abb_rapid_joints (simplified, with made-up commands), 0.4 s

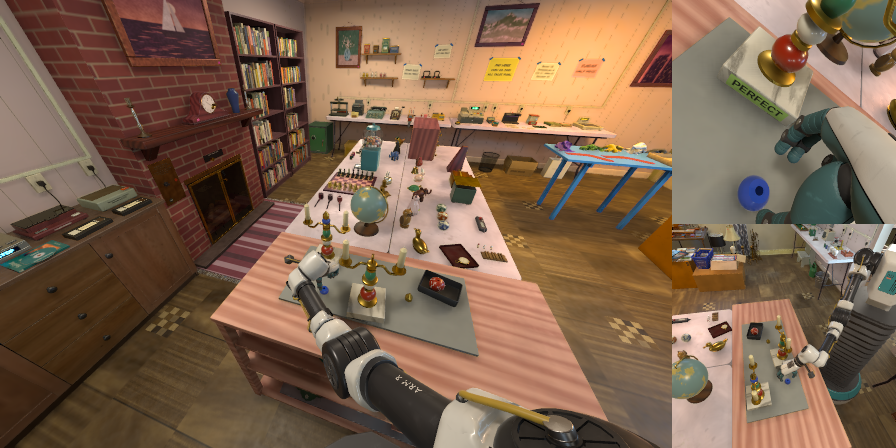R joints 40 -8 42 -37 -59 57, 638 -215 859, 0 0 -100, 76 -65 0, 53, tips 15 13 124, 24 81 125, 6 82 126, -10 40 66, -22 39 59. Torso joints 436. Base. Camera 75 -36 1556, 75 -31 -58, -38 -93 0
MoveAbsJ [40.1,-7.6,41.7,-36.7,-58.7,57.4], v10, fine, tool0;
g_MoveTo 53.5;
Set_thumb [15.1,12.9,124.2];
Set_index [24.2,81.1,125.5];
Set_middle [6.3,81.5,125.6];
Set_ring [-10.0,40.3,66.0];
Set_little [-21.7,39.4,59.2];
Set_torso [436.0];
Set_base [0.0,0.0,0.0];

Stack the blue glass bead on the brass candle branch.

MoveAbsJ [39.8,-7.8,40.7,-37.8,-57.7,59.1], v20, fine, tool0;
Set_thumb [15.2,12.6,124.2];
Set_index [24.2,81.5,124.7];
Set_middle [6.2,81.1,124.8];
Set_ring [-10.0,40.3,65.4];
Set_little [-21.4,39.3,58.5];
